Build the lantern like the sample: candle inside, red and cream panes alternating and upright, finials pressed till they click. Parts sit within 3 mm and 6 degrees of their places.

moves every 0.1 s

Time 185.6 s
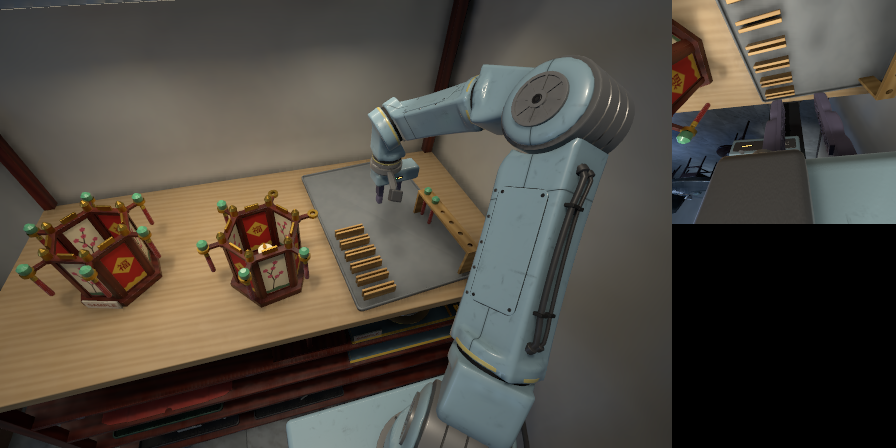C546 R530632397500600500594500533030e566544335

R541513529
R541514530
R541515529e518525515
R540516528e518527516
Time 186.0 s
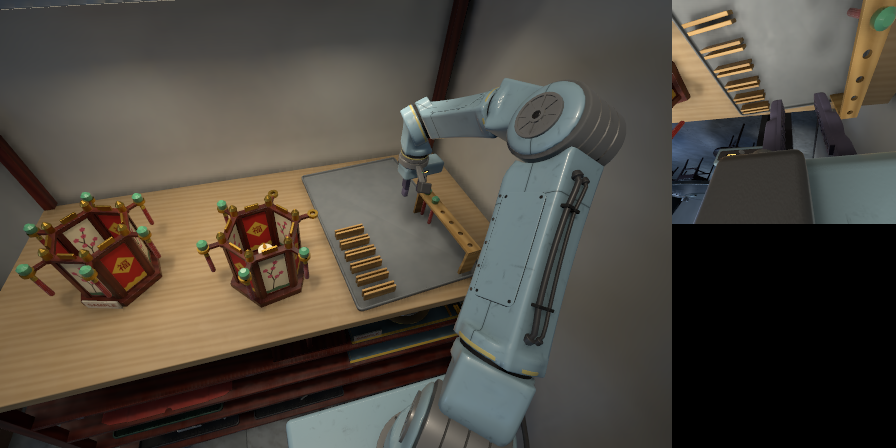C546 R550638411500600500594500533030e573553342

R540518529e515528517
R538520528e512529517
R537523526e511532517
R529525520e509530515
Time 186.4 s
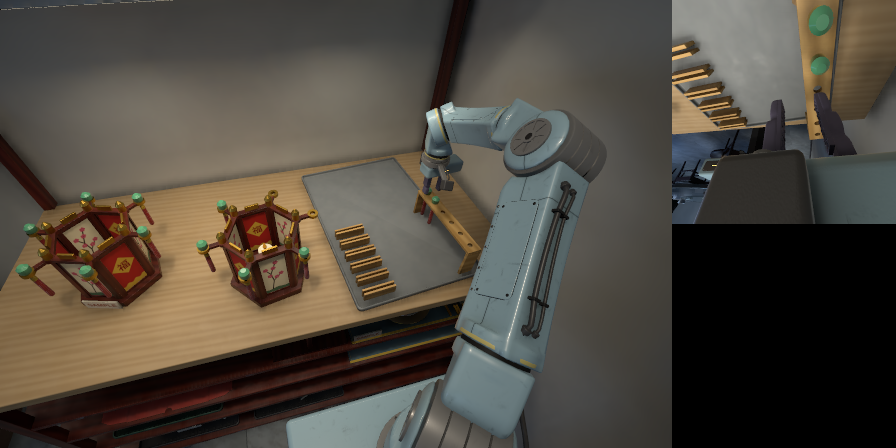C546 R565646422500600499594500533030e579567349

R520524514
R509515507
hold
R500500500
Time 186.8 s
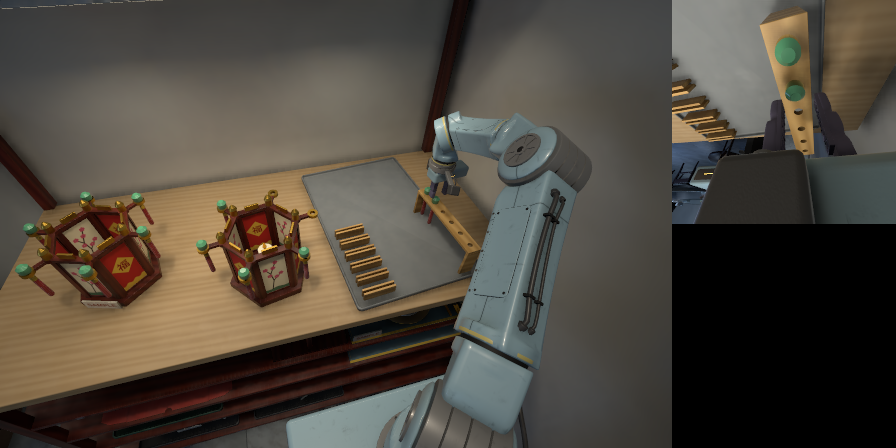C546 R573654428500600500594500533030e581573352

hold
hold
hold
R500503500
R500507501
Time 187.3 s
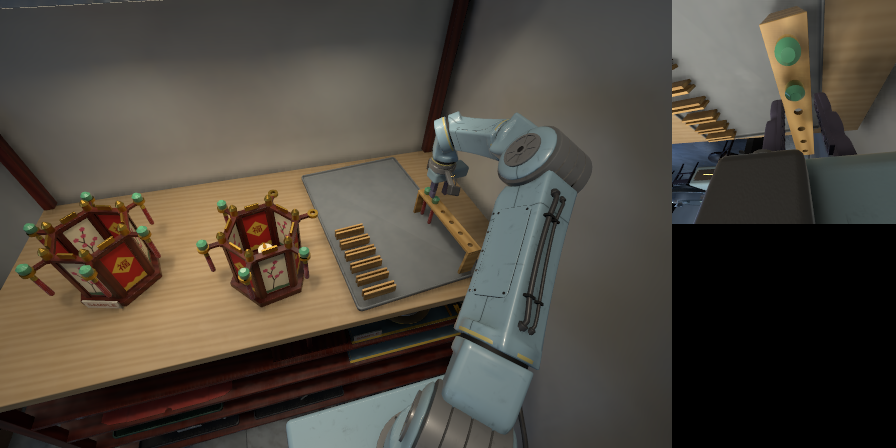C546 R573654428500600500594500533030e581573353

R500512501
R500515500500500500495
R501512500
R501506500
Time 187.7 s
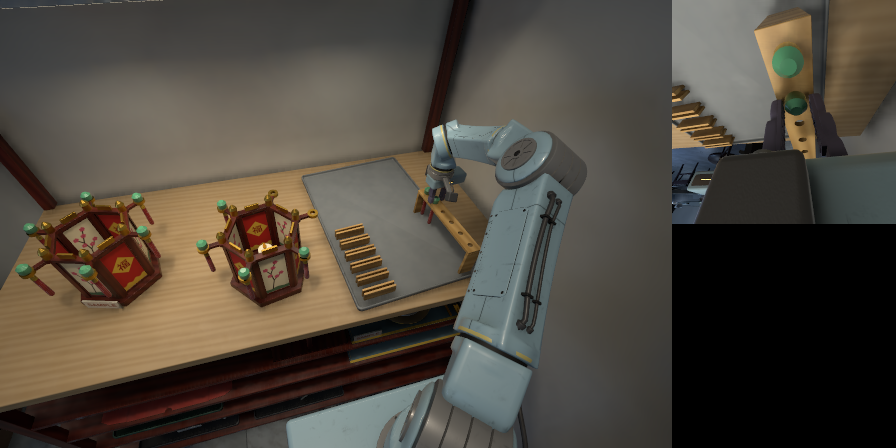C546 R573660428500600500594500533025e582576354

R501502500
hold
R500500500500500500475
hold
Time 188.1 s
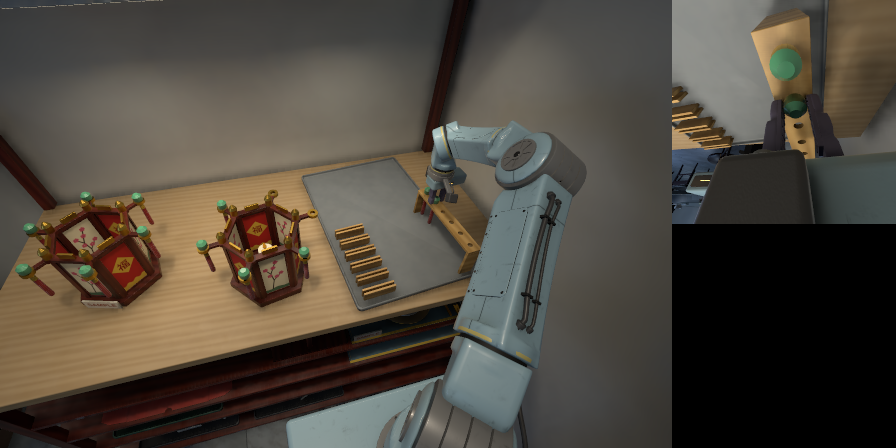C546 R573660428500600500594500533023e582577354

hold
hold
hold
hold
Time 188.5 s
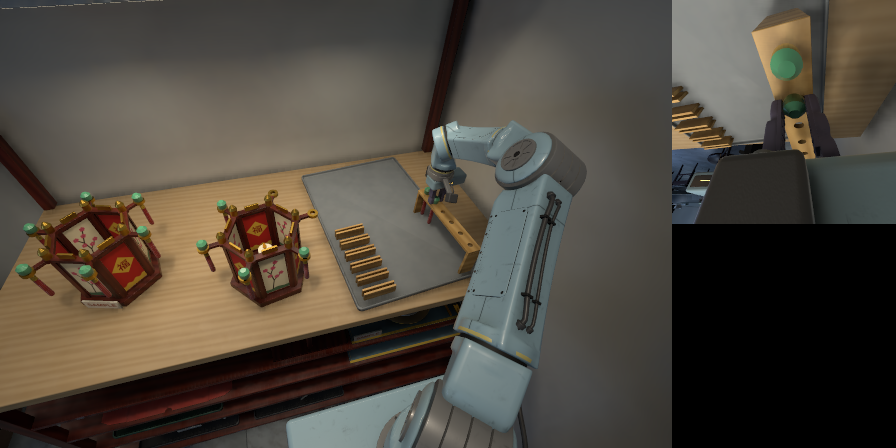C546 R573660428500600500594500533021e582577354

R500485500
R500469500
R500456500
R500451500e494479492
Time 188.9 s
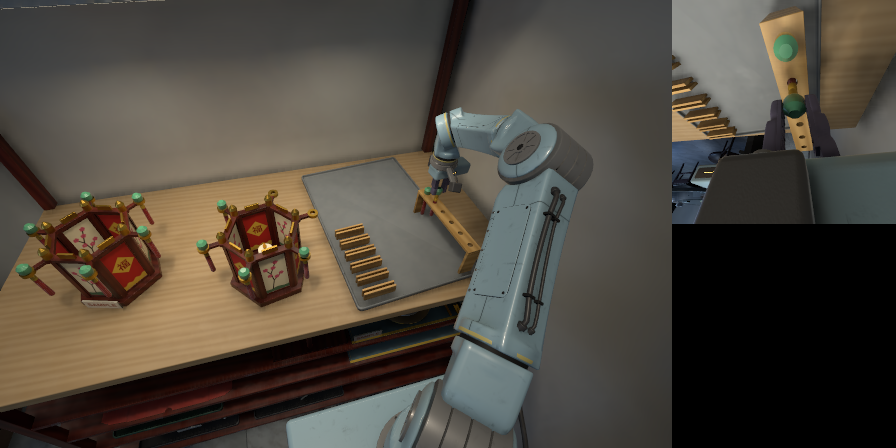C546 R573651428500600500594500533021e580571352

R500451500e494481492
R498455499e492483493
R484463499e488484495
R470470497
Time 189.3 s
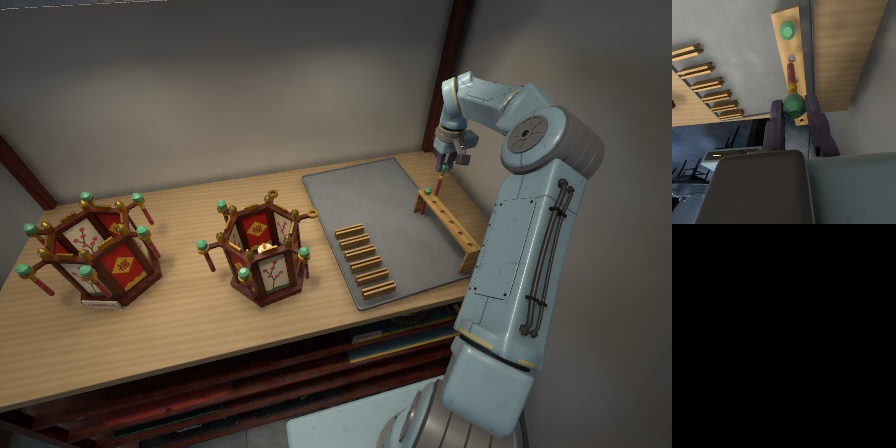C546 R570629428500600500594500533021e576563348

R459476496
R453480495
R450484495
R449486495
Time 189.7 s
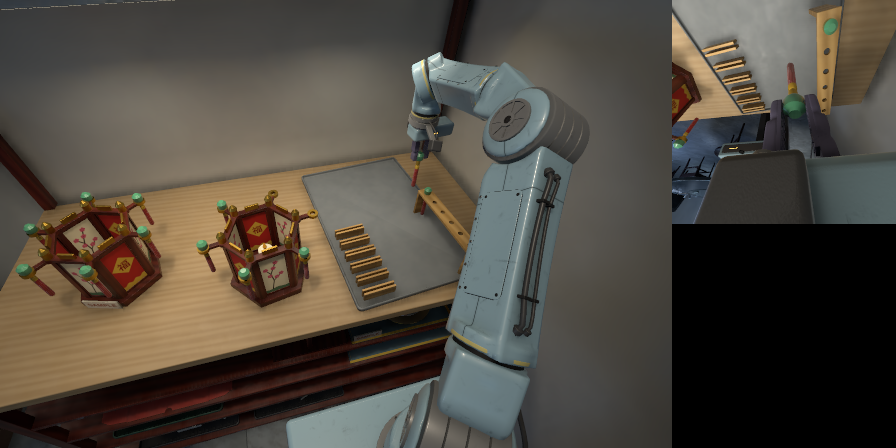C546 R554621426501600500594499533021e566556347

R449488495e478493501
R449489494e478495502
R448490494e475496502
R449491494e474497503
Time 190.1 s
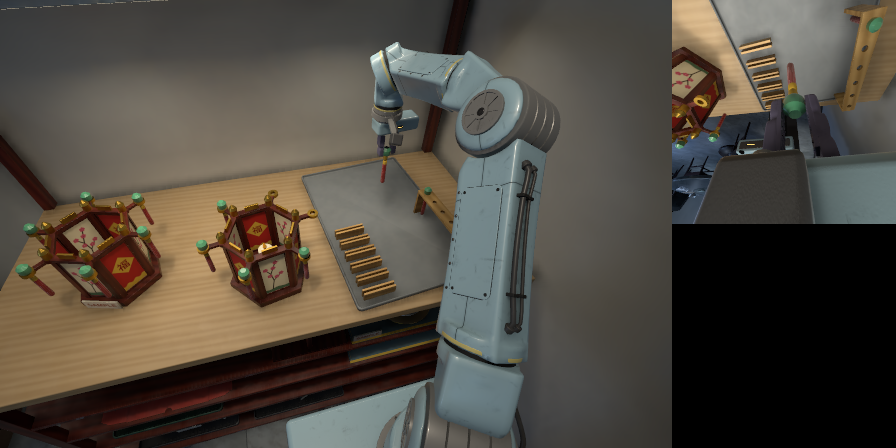C546 R528615423501600500594499533021e556553348

R448493495e473499504
R448493495e472500505
R447494494e470502505
R448495494e470504505
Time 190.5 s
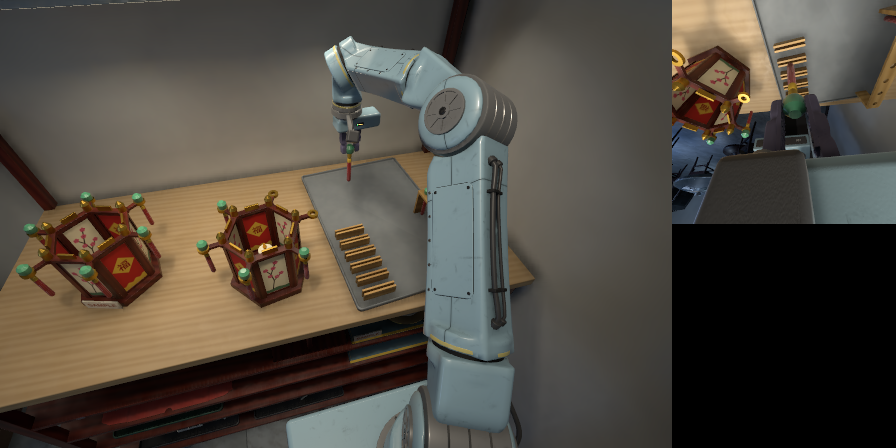C546 R505612421501600500594499533021e543553349

R449496495
R449497495
R447498494
R447500494
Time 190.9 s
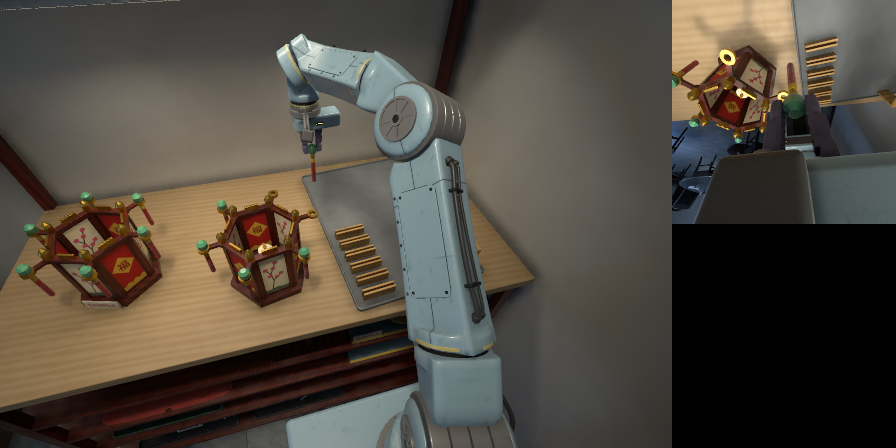C546 R482610418501600500594499533021e528556351

R449504494
R451507495
R459513496
R470517497
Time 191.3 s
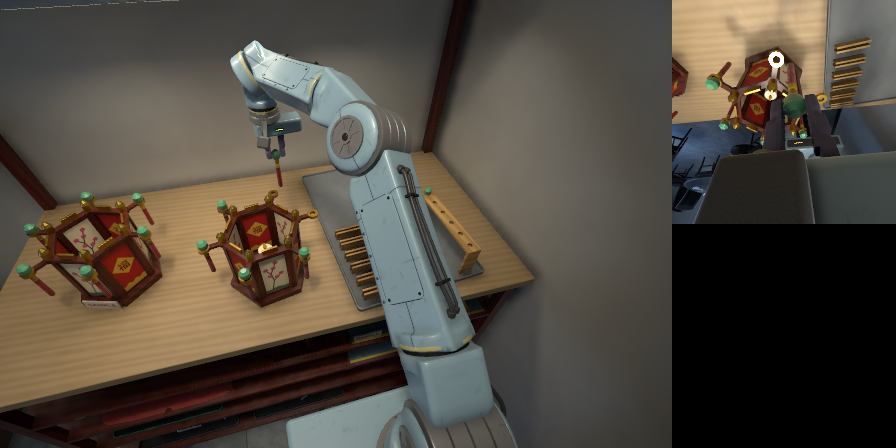C546 R461614416501600500594499533021e512563353

R486511498e493510504
R496503499
hold
hold
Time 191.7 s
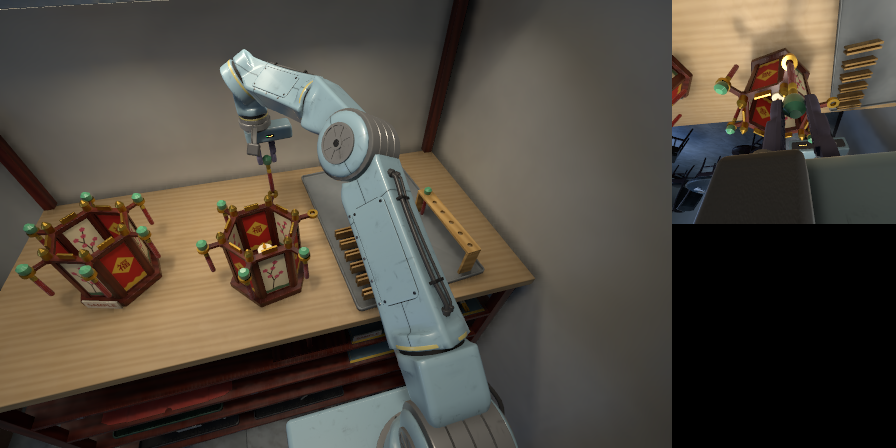C546 R457616415501600500594499533021e510566354

hold
hold
R500503500
R499507500
R499513500
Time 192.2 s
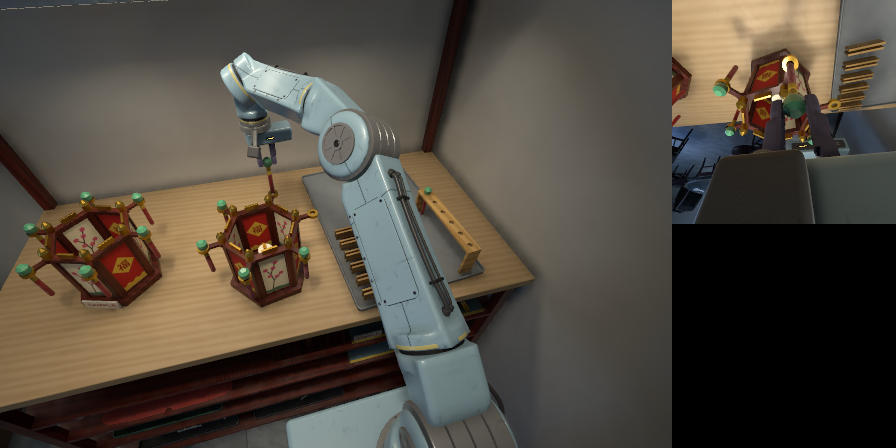C546 R457618415501600500594499533021e510566354

R499520500
R500528500
R500535500
R500535500
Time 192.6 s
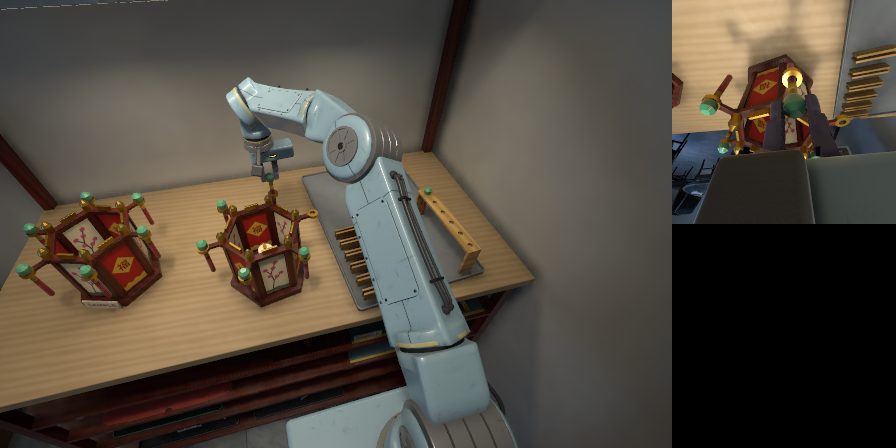C546 R457632415501600500594499533021e512569356

R500532500
R500523500
R500514500
hold
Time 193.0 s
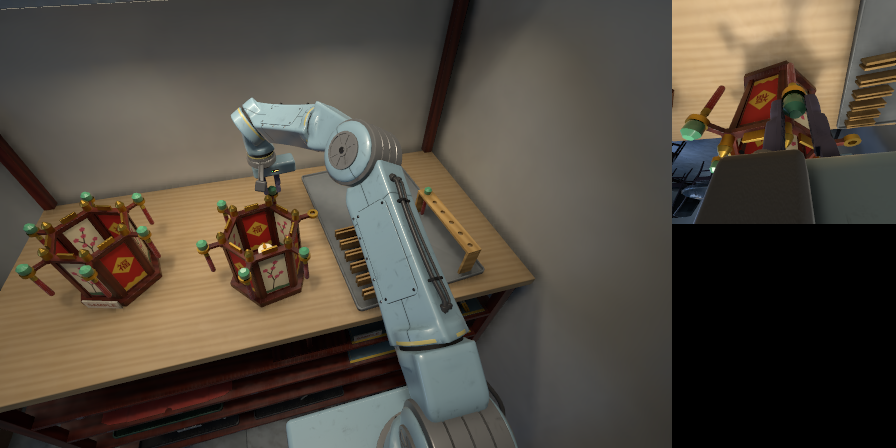C546 R457640415501600500594499533021e513573359

R500501500
hold
hold
hold
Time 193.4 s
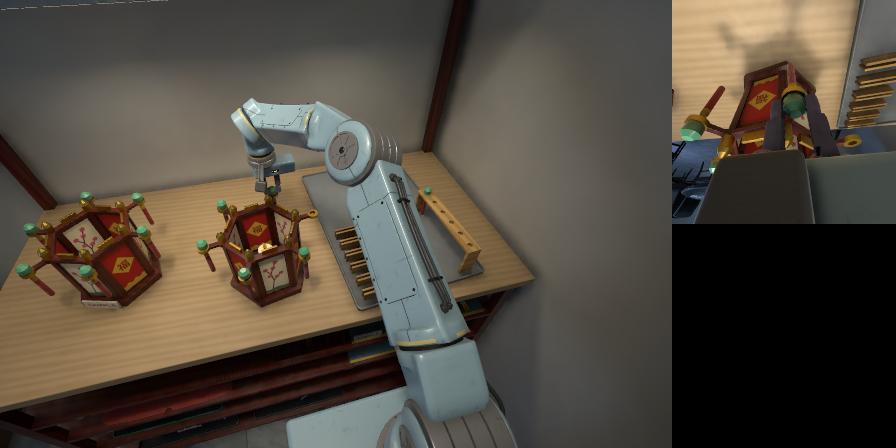C546 R457640415501600500594499533021e513573359

R500501500500500500510
R500501500500500500509
hold
hold
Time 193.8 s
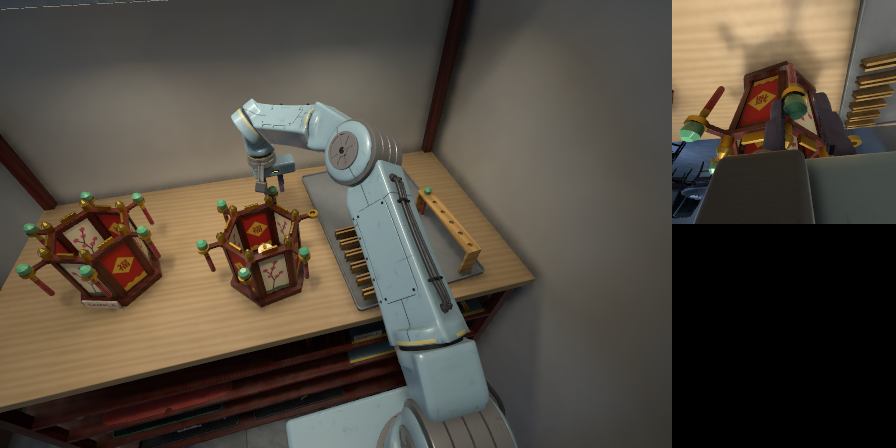C546 R457641415501600500594499533031e513573359

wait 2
R499496499
R498490499
R500481500
R505474501e504491496
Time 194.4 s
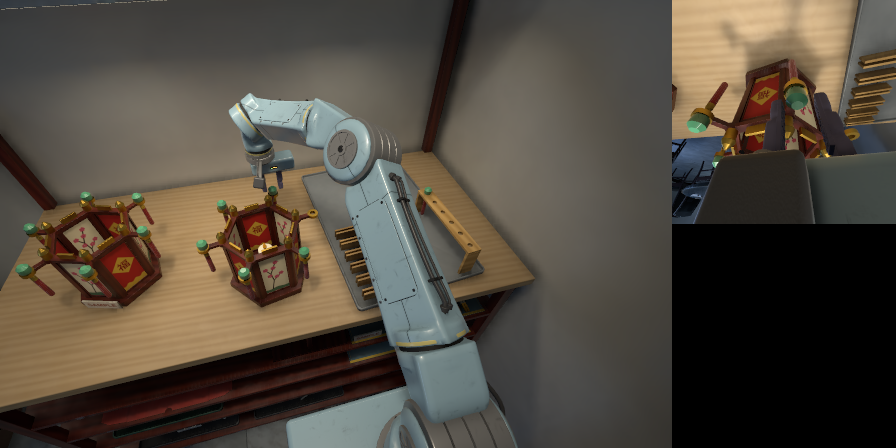C546 R457636415501600500594499533031e512571357

R520476504e515488498
R535483508e525486499
R545491510e532487500
R549496510
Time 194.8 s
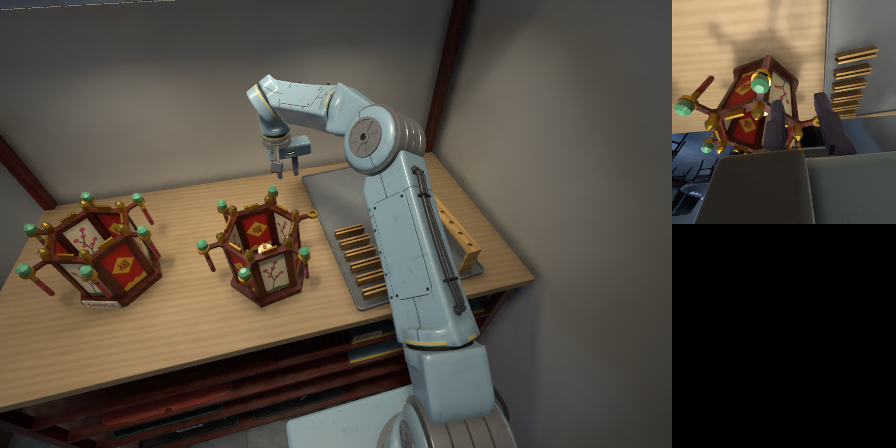C546 R468629417501600500594499533030e522565357

R550501510
R552503511
R551505511
R550506510
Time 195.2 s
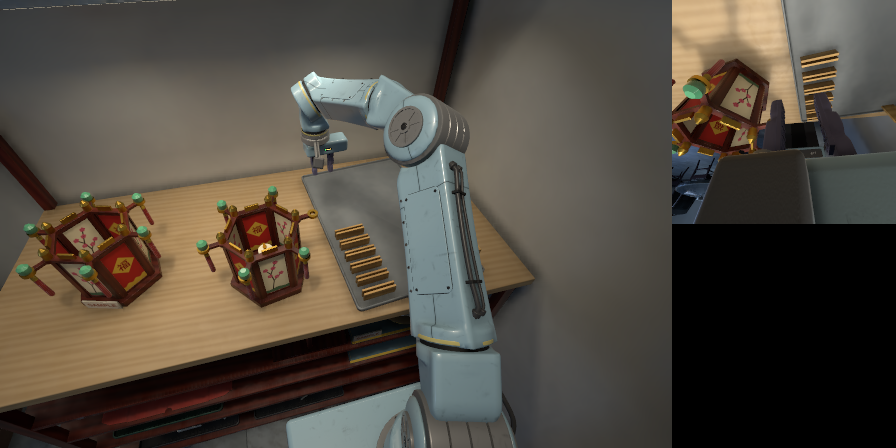C546 R493630423500600500594500533031e536562356

R550506510e531501500
R550507510e531504501
R550509511
R550510511
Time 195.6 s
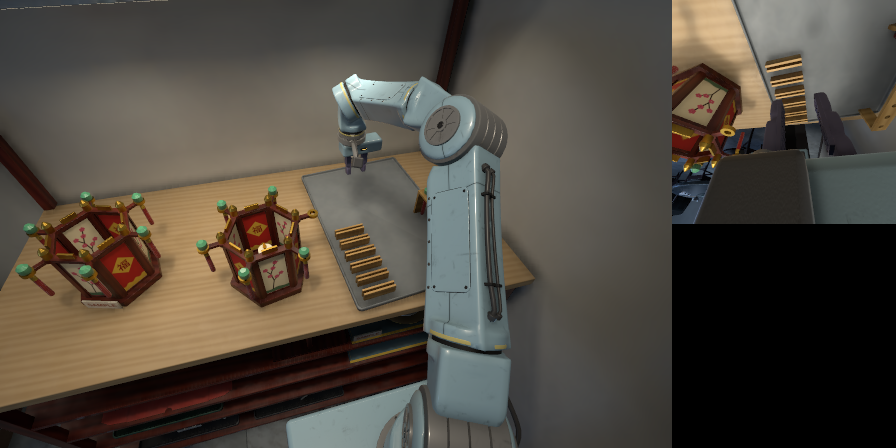C546 R514633427500600500594500533031e550563356

R550511510
R550511510
R549512510
R548513510e524514503
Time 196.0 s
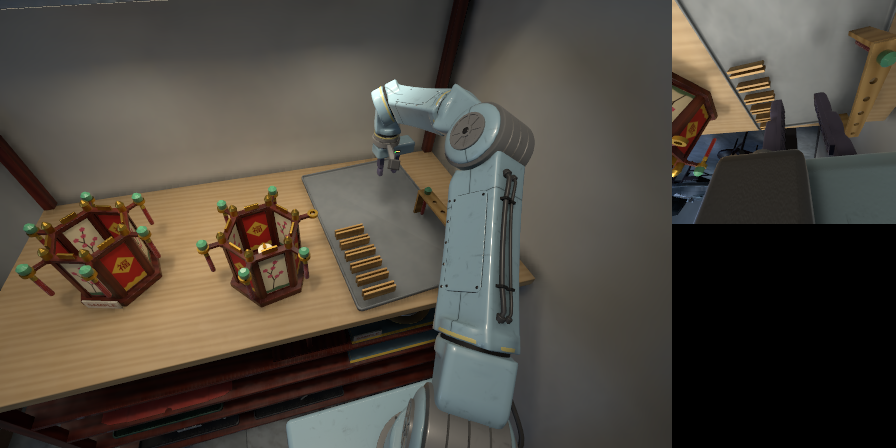C546 R536638431500600500594500533030e560566357

R549515510e525517503
R549517510
R547519510
R545522509
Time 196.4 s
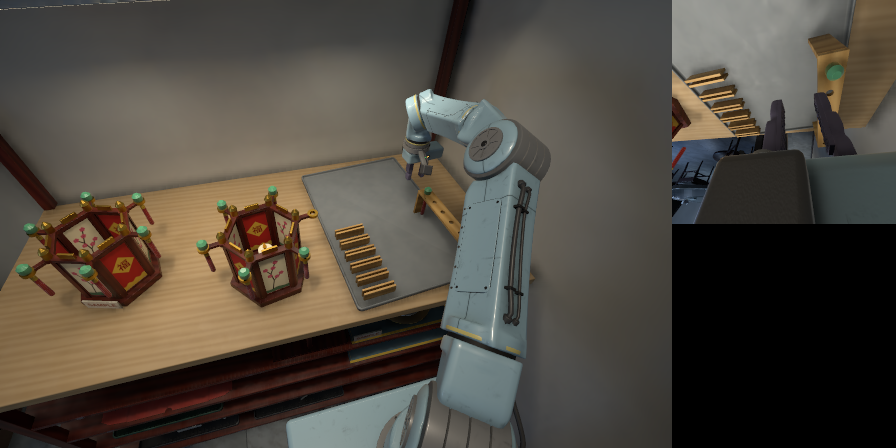C546 R555644435500600500594500533031e570575358

R535523507
R525523505
R512515503
hold
